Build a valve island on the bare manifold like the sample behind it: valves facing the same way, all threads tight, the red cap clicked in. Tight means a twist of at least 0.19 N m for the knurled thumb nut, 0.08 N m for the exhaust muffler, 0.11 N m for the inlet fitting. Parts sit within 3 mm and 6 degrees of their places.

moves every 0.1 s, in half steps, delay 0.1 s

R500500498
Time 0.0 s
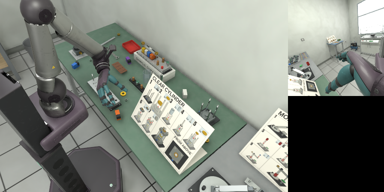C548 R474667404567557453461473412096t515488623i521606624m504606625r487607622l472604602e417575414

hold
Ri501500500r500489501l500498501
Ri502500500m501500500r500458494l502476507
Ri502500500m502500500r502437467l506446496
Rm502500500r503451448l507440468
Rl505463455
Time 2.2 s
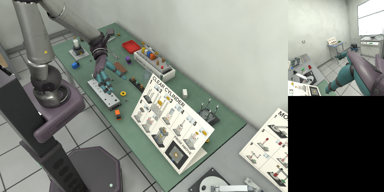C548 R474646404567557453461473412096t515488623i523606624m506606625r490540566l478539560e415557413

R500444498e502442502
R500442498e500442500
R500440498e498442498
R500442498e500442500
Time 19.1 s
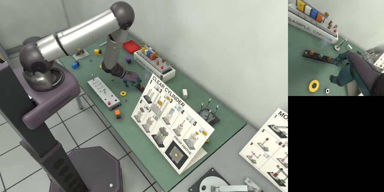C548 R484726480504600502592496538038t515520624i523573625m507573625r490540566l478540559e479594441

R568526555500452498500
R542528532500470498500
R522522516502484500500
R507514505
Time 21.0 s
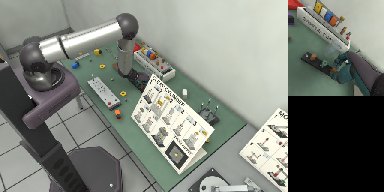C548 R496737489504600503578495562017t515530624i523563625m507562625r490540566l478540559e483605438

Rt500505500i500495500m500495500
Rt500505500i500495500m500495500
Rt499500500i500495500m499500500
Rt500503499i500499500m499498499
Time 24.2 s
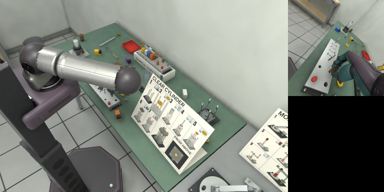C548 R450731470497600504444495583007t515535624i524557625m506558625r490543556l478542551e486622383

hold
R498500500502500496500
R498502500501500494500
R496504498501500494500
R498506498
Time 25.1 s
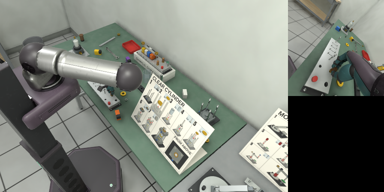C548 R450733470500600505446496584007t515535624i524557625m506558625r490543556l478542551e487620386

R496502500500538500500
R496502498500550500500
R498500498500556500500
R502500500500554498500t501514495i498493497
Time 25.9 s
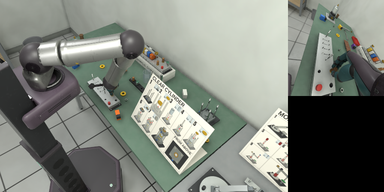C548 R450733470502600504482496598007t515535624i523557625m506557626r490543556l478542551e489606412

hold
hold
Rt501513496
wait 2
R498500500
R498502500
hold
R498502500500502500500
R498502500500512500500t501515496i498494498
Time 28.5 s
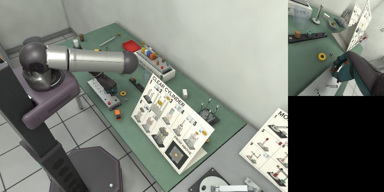C548 R450734470500600496584497446007t515535625i524556625m506557625r490543556l478542551e482642433

R498500498498656500500
R500500498500656500500
R500500498500656502500
R500500498500656502500e514526410
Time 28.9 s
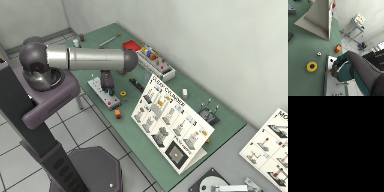C548 R451734470498600496517497402006t516535625i523556625m506557625r490543556l478542551e482642432

R500500496500656502500e515516400
R498500498500656502500e517498394
R498500498498652502500t501518493
R498500498498634502500
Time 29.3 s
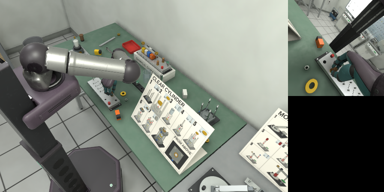C548 R451734470496600500440497420007t516535625i523556625m506557625r490543556l478542551e485645418

R498500498500610502500
R498500500500572502500
hold
R498500500t501513496i499495499m500494498
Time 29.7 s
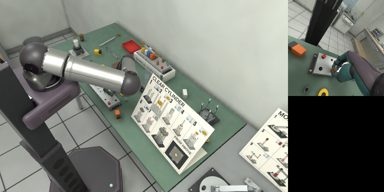C548 R451734470496600502404496474007t516535624i523556625m506557625r490543556l478542551e485647400

hold
Rt501515495i499493498m500493497
Rt501516494m500492496
Rt501513496i499494498m500494497
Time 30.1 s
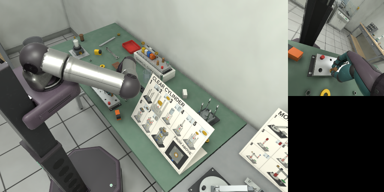C548 R451734470495600502403496478007t516534624i524556625m506557625r490543556l478542551e485647399

R498500500500498500500t500504499i499498499m500498499
R498500500500494500500t500499500i500501500m500501500
R498500500498478498500t500497500i500504500m500503500
R498500502496454498500t500495500i500505500m500505500
R498500502496416498500t499492500i500509500m500510500r500498504l501498502
R498498502498380498500t499495500m500507500r500499504l500499503e500476633
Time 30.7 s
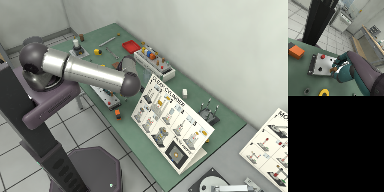C548 R450734470496600500407496464016t516530625i524561625m506561625r490543556l478542551e485645407

R498498500498354498500t500498500i500504500m500503500r500498507l500498505
R496498500500342498500t500501500
R496498500498336498500r499500503e480458633
R498496500498334500500r500500502l500500502
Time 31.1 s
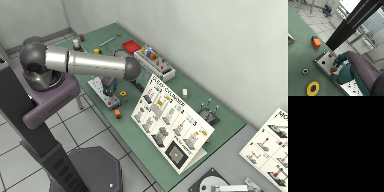C548 R450734470497600498456497410025t515527625i524567625m506566625r490540563l478540556e484640428

R498496500498334498500r500500502
R498498498500334498500l500500502e474444593
R498498498500334498500r500500501
R498498498500334498500l501500501e477436567
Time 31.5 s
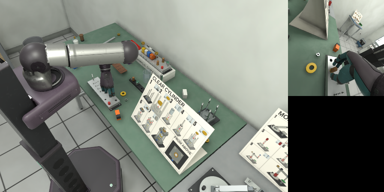C548 R450734470500600496531497405024t515527625i524567625m506566625r490540565l478540558e482634440

R496496498500336498500
R496496496500336500500
R496498496498336500500e480428538
R495498494498336500500
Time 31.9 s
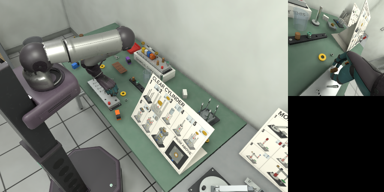C548 R451734471504600499593496464024t515527625i524567625m506566625r490541566l479540559e478623450

R495498494500336500500e489428513
R495496494500336500500
R495496492500338500500
R495498492500340500500e505432475
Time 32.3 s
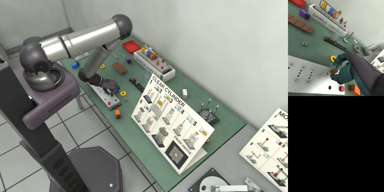C548 R451734471504600502587496549024t515527625i524567625m506566625r490541566l479540559e476612454

R497498490500346502500e508440465
R499498490500354502500
R503500488500360500500
R505500487500366498500e483462512
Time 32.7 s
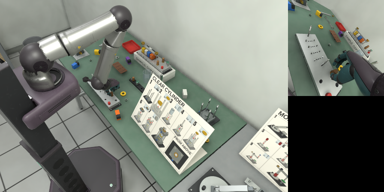C548 R450734472501600505522495597024t515527625i524567625m506566625r490541566l479540559e476602451

R509502489500372498500e446476572
R507502491498386500500e430488596
R504502496496402500500e435498586
R502498496496432500500
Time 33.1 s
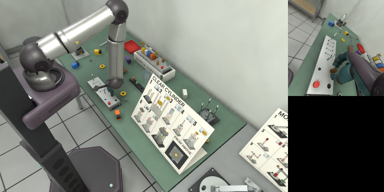C548 R450734470499600505449495586024t515527625i524567625m506566625r490541566l479540559e468597460

R502498496
hold
hold
hold
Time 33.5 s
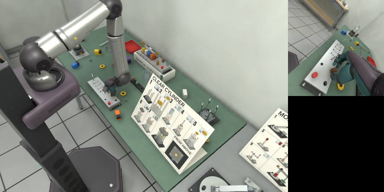C548 R450734470498600503431496572024t515527625i524567625m506566625r490541566l479540559e465597463

hold
R500500500500502500500t500506500i500496500m500495500
R500500498500504500500
R500500498500506500500t500506500i500495500m500495500
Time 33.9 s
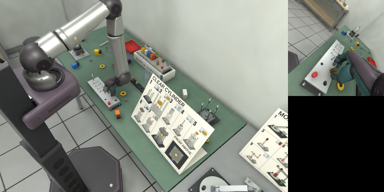C548 R451734470498600503431496572017t515531625i524564625m506563626r490541566l479540559e465597463

Rt500506500i500495500m500495500
Rt500503500i500495500m500495500
R498498500502506500500t500500499i500495500m500494500
R498498500502520500500i500495500m500499499
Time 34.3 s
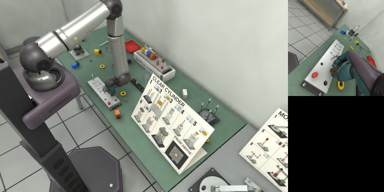C548 R451734470498600503433496574010t515533625i524558626m506558626r490541566l479540559e466597463

R498500498500542500500t500507498i499499499m500498498
R498500498500576500500t501515496i499498498m500496497r500500498l500500499e541502449
R498498498500604502500t502518495i499497498m500495498r500500497l500500497
R496498500502624502500i499495498m500494498
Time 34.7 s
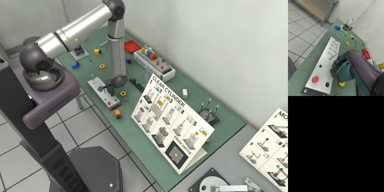C548 R451734470499600504460496592008t514534625i524557625m506557625r490541564l479540558e471597457

R496498500500634500500t503518495r500500497l501500498
R496498500500640500500t503521493i499494498m499493497r500500497l501501498
R498498498498644498500l501501498
R498500498498648498500i499496499r500500497l500500498
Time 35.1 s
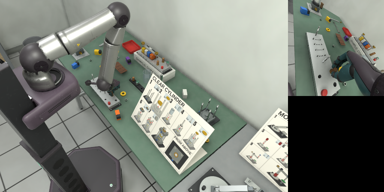C548 R450734470500600505522495597007t513533625i523555624m506556625r490540561l479540555e474601454

R498500498498652498500t505521493l500500498
R498500498498658498500r500501497l500500498
R498500498498662498500
R498500498498664498500t506521493l500501498e508560497
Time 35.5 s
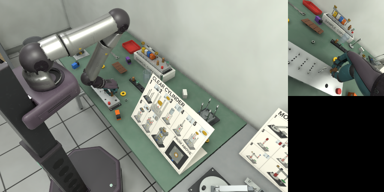C548 R451734470503600503586496551007t513533625i523556625m506556625r491541558l479540552e473609457

R496500500498664498500r499501499
R496500500498666500500
R498500500498666500500e526560461
R498500500498666502500i499495498r500501499
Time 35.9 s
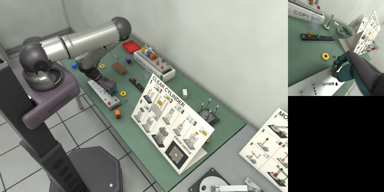C548 R450734470504600498590496457007t514535625i523557625m506557625r490542557l478541551e476620454

R500500500498666502500e531562438
R500500500498666502500
R500500500498666500500i499493498e535558414
R502500500500666500500
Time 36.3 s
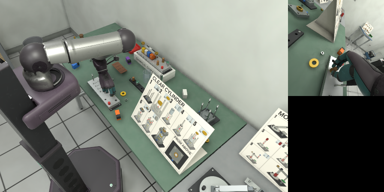C548 R450734470501600496535496407007t515536625i524558625m506557625r490543556l478541551e479626447

R502500498500666500500
R502500498500666500500t502519493i498491497
R502500496500666502500e528542354
R502500496498660502500
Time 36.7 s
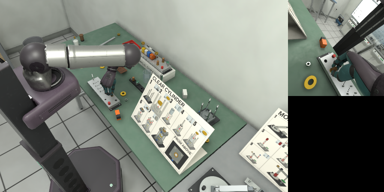C548 R450734470498600497451497413006t516536625i524558625m506556625r490543556l478541551e485633432

R502500496500642502500
R500500496498616502500
R500498498500576502500
hold
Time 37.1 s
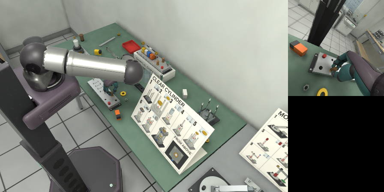C548 R451734470496600499405496468006t515536625i524557625m506556625r490543556l478541551e488638411

hold
R498500498500506500500
hold
hold
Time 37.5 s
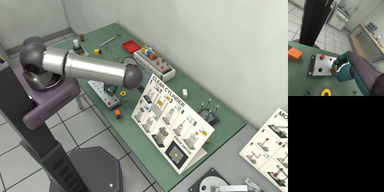C548 R451734470495600500402495479006t515536625i524557625m506556625r490543556l478541551e487639405

R498500498500498500500t502513496i498494498m500496498
R498500498500492500500t501504499i499498499m500499499
R498500498500476500500t500499500i500501500m500501500
R498500500500454500500t500497500i500503500m500503500
R498500500500416498500t500495500i500505500m500506500r500500501
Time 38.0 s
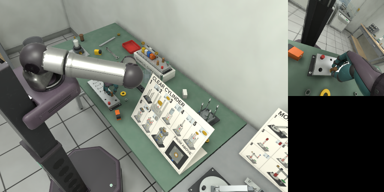C548 R451734470495600499405495470010t515533625i524559625m506558625r490543556l478541551e487638408

R498500500500382498500t500492499i500509500m500510500r500498503l501498502e491484620
R498498502500356498500t500494499i500506500m500507500r500498506l500498505
R496498502500344500500t500498499m501503500r500499504l500499504
R496498500500338500500l500499503
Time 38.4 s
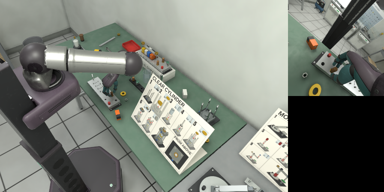C548 R450734470497600498445496417025t515526624i524567625m506567625r490541561l478539555e486635427

R496498500500336500500t500501500r500500502l500501503e467460618
R498496500498336498500l500500503
R498496500500336498500r500500502
R498496498500336498500r500500502l500500502e465446582
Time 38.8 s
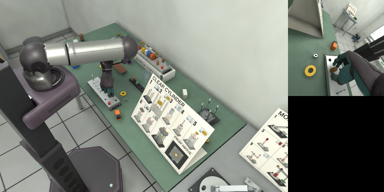C548 R450734470500600496528497404024t515527624i524567625m507566625r490541563l478539558e481629444

R498498498500336498500r500500502l501500501
R498498498500336498500r500500502l501500501e468444560
R498498498500336498500
R496498496500336500500e474440539
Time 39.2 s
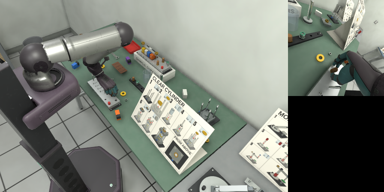C548 R451734470503600498587496451024t515527624i524567625m507566625r490541565l479539559e477622453

R495498494500336500500
R495496494500336500500e482442518
R493498495500336500500
R495498492500338500500e501444490
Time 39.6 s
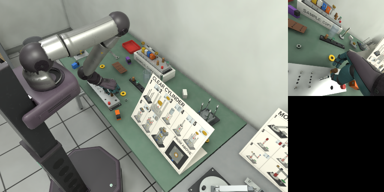C548 R451734471504600501593496536024t515527624i524567625m507566625r490541566l479539560e473613458

R495498492500342500500
R497498490500346500500
R499498490500352500500
R501500488500356500500
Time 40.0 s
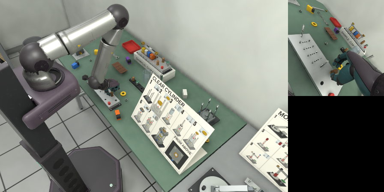C548 R450734472502600505526495596024t515527624i524567625m507566625r490541566l479539560e473602456

R505500487498360500500e472468523
R507500487498366500500e454478553
R507500491498384500500
R505500493498408500500
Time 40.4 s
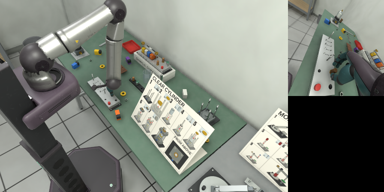C548 R450734471499600505456495590024t515527624i524567625m507566625r490541566l479539560e468598461

R503500494498442500500
R502500496498468500500
hold
R500500498
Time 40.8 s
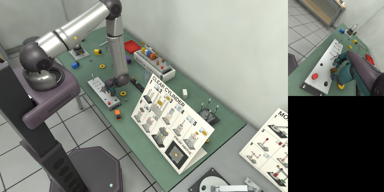C548 R450734470498600504435496576024t515527624i524567625m507566625r490541566l479539560e465598465

hold
hold
R500498498500504500500t500504500i500495500m500495500
R500498498500506500500
Rt500504500i500495500m500495500
